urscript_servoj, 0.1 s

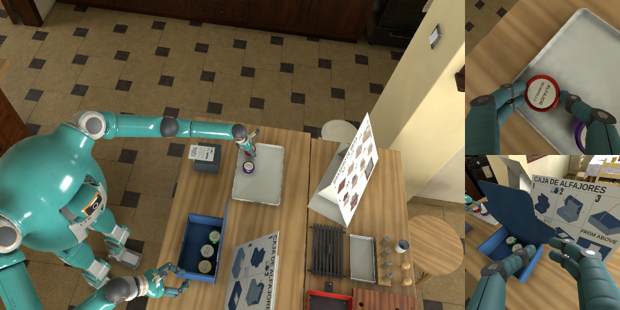R joints 53 47 -26 109 61 -64 99, 567 -92 1047, 58 58 -57, 71 -71 0, 20, tips 0 -19 145, 12 18 146, -12 18 146. L joints 47 47 -2 44 24 -77 127, 544 631 809, 16 34 -93, 80 -59 -7, 50, tips 0 34 145, 12 -33 147, -12 -33 147. Torso joints 484. Base. Camera 793 -366 2356, -17 51 -84, 92 39 5
servoj([0.9208, 0.8117, -0.4495, 1.8999, 1.0668, -1.1171, 1.7198]) # right
rq_move(215) # right
set_thumb([0.000, -0.019, 0.145]) # right
set_index([0.012, 0.018, 0.146]) # right
set_middle([-0.012, 0.018, 0.146]) # right
servoj([0.8177, 0.8229, -0.0419, 0.7637, 0.4246, -1.3418, 2.2121]) # left
rq_move(154) # left
set_thumb([0.000, 0.034, 0.145]) # left
set_index([0.012, -0.033, 0.147]) # left
set_middle([-0.012, -0.033, 0.147]) # left
set_torso([0.484])
set_base([0.000, 0.000, 0.0000])

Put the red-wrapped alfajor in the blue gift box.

set_thumb([0.000, -0.019, 0.146]) # right
servoj([0.8114, 0.8254, -0.0400, 0.7803, 0.4285, -1.3498, 2.2075]) # left
rq_move(185) # left
set_thumb([0.000, 0.027, 0.144]) # left
set_index([0.012, -0.028, 0.146]) # left
set_middle([-0.012, -0.027, 0.146]) # left
set_base([0.000, 0.000, 0.0001])
